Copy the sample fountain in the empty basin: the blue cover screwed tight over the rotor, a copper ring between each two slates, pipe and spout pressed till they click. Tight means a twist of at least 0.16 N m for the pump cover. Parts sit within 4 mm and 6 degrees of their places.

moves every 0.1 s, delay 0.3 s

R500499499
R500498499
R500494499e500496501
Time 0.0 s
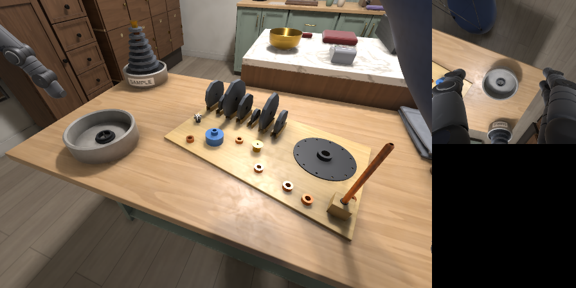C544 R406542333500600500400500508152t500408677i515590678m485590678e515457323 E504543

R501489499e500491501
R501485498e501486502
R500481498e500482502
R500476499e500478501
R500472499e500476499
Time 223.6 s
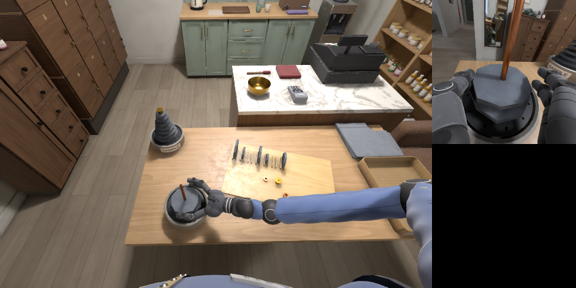C551 R465705343407526527525490596129t500426680i515579678m485577680e642634309 E500550

Rm500498499
Rm500499499
hold
Rm500500499
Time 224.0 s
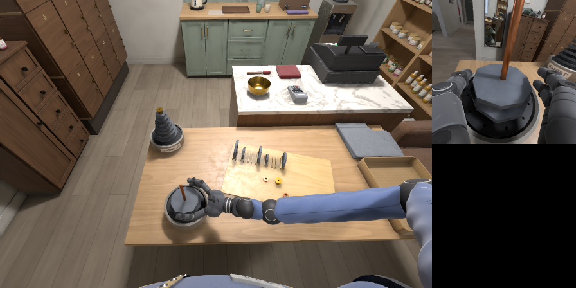C551 R465705343407526527525490596133t500421678i515579678m485575679e643634309 E500550

hold
R499498499t500504500i500496500m500498500
R499491499t500512500i500489500m500489500
R499481499i500489500m500488500
R501467500501499499500t500509500i500489500m500489500
R505458501503498497500t500505500i500489500m500488500e516474508
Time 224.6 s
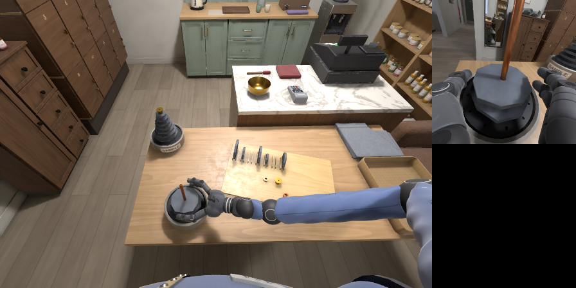C551 R465703343407526527525490596126t500425677i515575678m485571678e643634309 E500550

R516459507509496491500t500504500i500489500m500488500e522460513
R527469511515494484500t500505500i500489500m500488500e526451513
R536485515519491480500t500508500i500488500m500488496e525449510
R539502515519488478500t500509499i500488499m500488491e520454508
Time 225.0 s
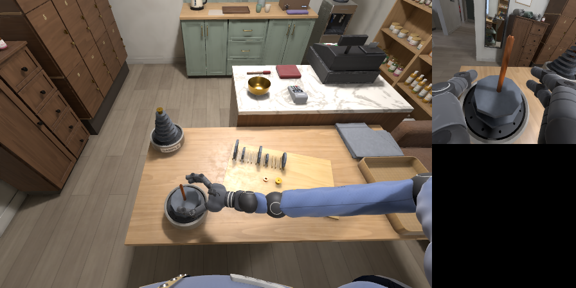C551 R470687345409532526520479596099t500435677i515559678m485554678e649624311 E500550

R539512516519487478500t500509499i500488494m500488485e516458508
R539514517518486478500t500509500i500488488m500488486
R539514516517484477500t500509499i500487484m500489491
R540514517517483477500t500512491i500489488m500490496
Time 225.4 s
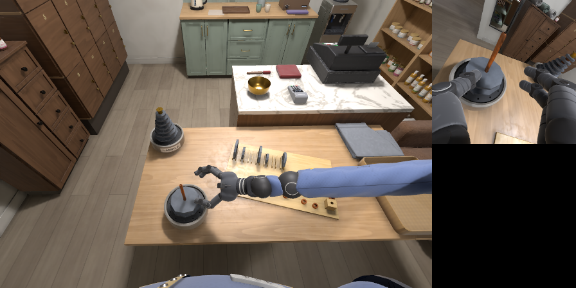C551 R485688351416549525499454589077t500444676i515546677m485540669e657605315 E500550

R540514516516482478500t500512487i500490493e504466511
R539514516514481478500t500512484i500492497e501467514
R539514517513480478500t500511489i500494499e497469516
R539515517512479478500t500509495m500499500e495472516
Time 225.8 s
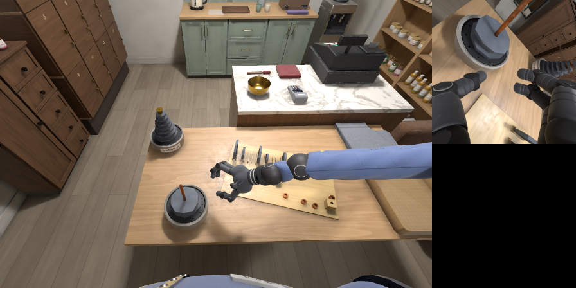C551 R502695357429567521463439570049t500458669i515531661m485528660e661592318 E500550

R539515517511478479500t500507499e493473517
R539514517509477479500t500500502
R539514516508476479500i500497499m500496498
R539514516507475479500t500502500i500500501m500499500
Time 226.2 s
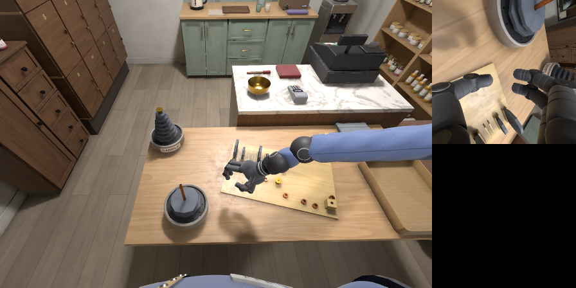C551 R519701364446582516429445543033t500470659i515526660m485526660e659580324 E500550

R539515517506474480500i500501500m500501500e482479523
R539515517504474480500m500502501e479480525
R539515517503474481500i500501500e477482525
R538515516502474481500e476484525
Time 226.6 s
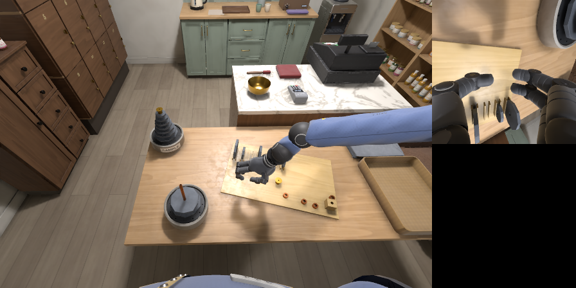C551 R537708371465593510407465507031t500471659i515525660m485524660e655571331 E500550

R537514516500474482500e476490523
R534514515499476484500e481503516
R528517511498481487500e483510513
R519520506498486490500
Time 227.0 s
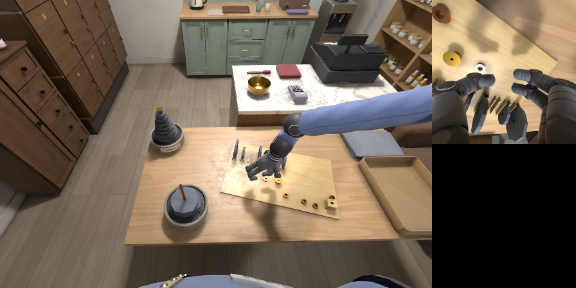C551 R554714377487599504405488470031t500472659i515526660m485526660e646565340 E500550

R509518504
R503514501
R500508499
hold
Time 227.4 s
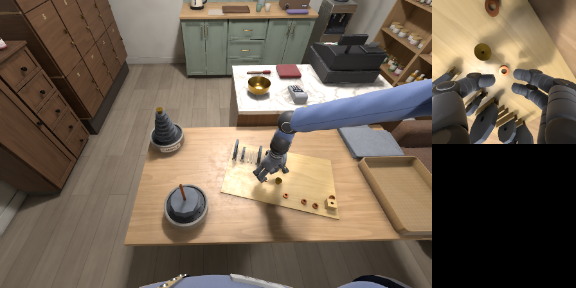C551 R563722381499600500413499451031t500472659i515526660m485526660e641568344 E500550

hold
hold
R499499498
R499501498500499499500
R499503497
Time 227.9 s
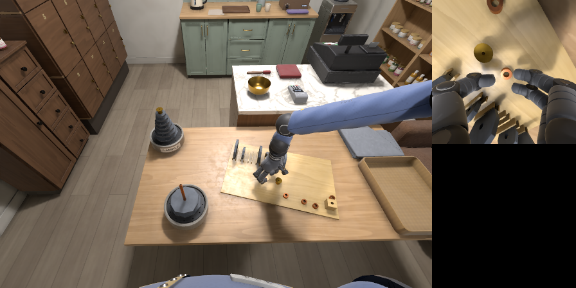C551 R563724381500600500413500451031t500472659i515526660m485526660e640570345 E500550

R498504497
R498504497
R499504498
R499504499
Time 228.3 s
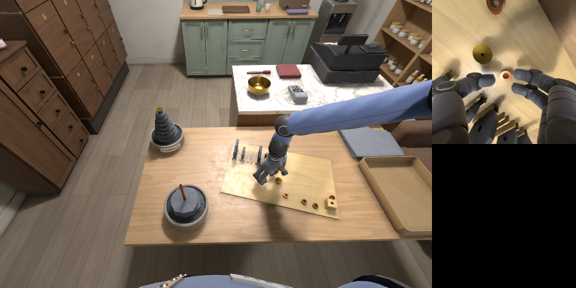C551 R563726380501600500413500450031t500472659i515526660m485526660e639571345 E500550

R499504499
R499504499
R499504499
R499504499
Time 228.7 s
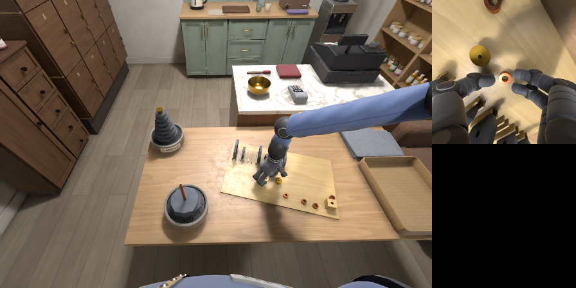C551 R563728380500600500413500450031t500472659i515526660m485526660e639572345 E500550

R499504500501500500500
R499503500
R499498499500500500500
hold
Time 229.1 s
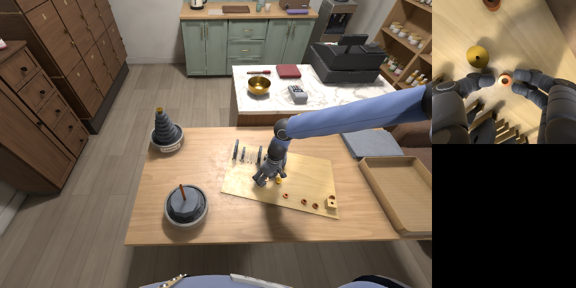C551 R563731380500600500413500450031t500473659i515526660m485526660e638574345 E500550

hold
hold
hold
hold
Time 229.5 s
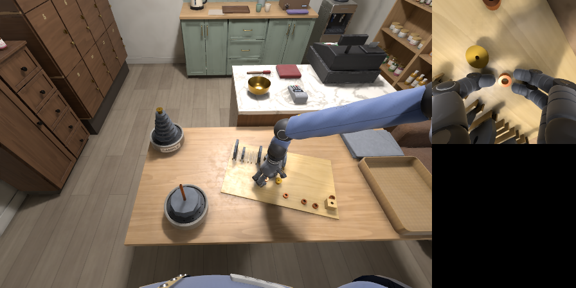C551 R563731380500600500413500450031t500473659i515526660m485526660e638574345 E500550

Rt500502500i500498500m500498500
Rt500505500i500495500m500495500
Rt500505500
Rt500504500i500495500m500495500
Rt500503500i500495500m500495500
Rt500503500i500495500m500495500
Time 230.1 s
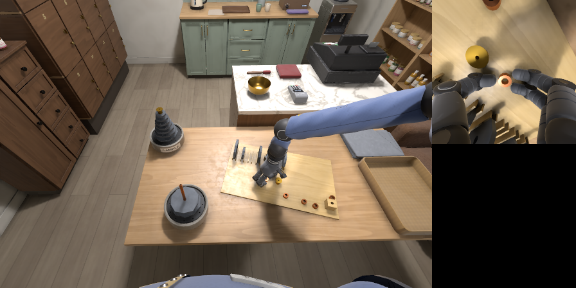C551 R563731380500600500413500450022t500477659i515522660m485521660e638574345 E500550

Rt500503500i500495500m500495500
Rt500500499i500495500m500498500
Rt500498500i500495500m500501500
Rt500501499i500500499m500499499
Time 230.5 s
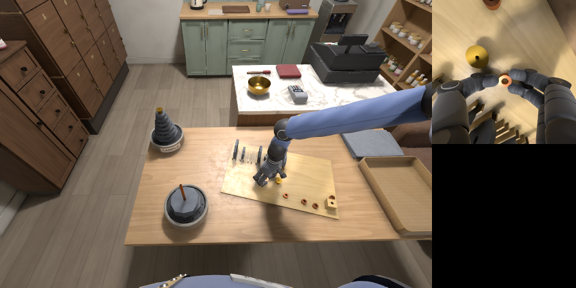C551 R563731380500600500413500450015t500479659i515517660m485517660e638574345 E500550

Rt500504498i500500499m500497498
Rm500497499
Rt500503499
Ri500498499
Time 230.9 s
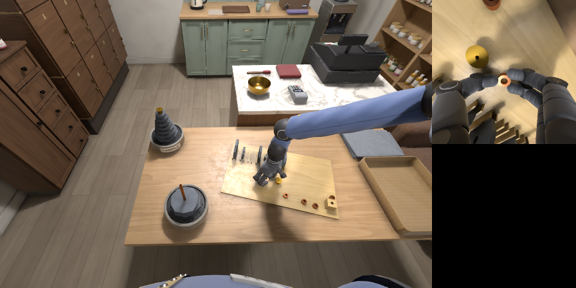C551 R563731380500600500413500450015t500479659i515515660m485517660e638574345 E500550

Rm500497499
Rt500503499
Rt500504499i500497499m500496499
hold
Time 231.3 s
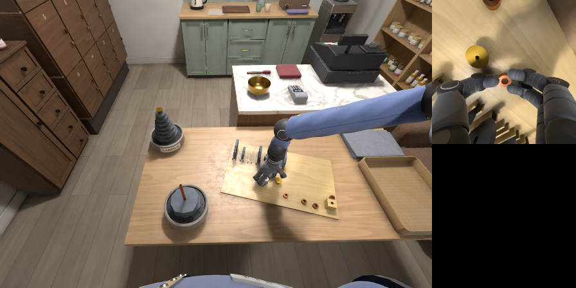C551 R563731380500600500413500450014t500480658i515516660m485516660e638574345 E500550

R499493499
R499486499m500496498
R490478496500497500500
R479473491500492500500
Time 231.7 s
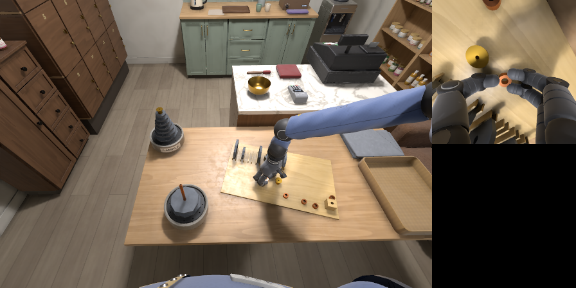C551 R563730380500600500413500450013t500480659i515516660m485516661e639574345 E500550

R465469486500487499500i500496498e486484513
R455468483500484499500t500504498m500495498e477483519
R449468481500482500500e471484521
R449468481499481500500m500495497e469484521
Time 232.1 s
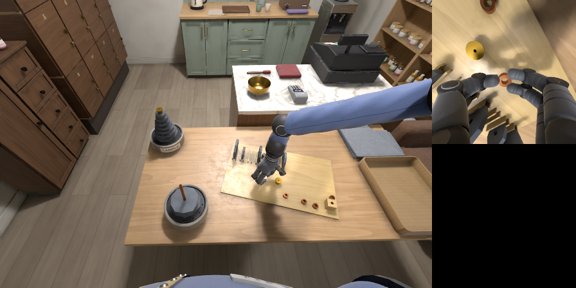C551 R555720377500600501419501442013t500480659i515515660m485516660e636568347 E500550

R449467480499481500500e467483521
R449467480499481500500e464485520
R449467480499481499500e461484521
R449468480500481499500e458482521
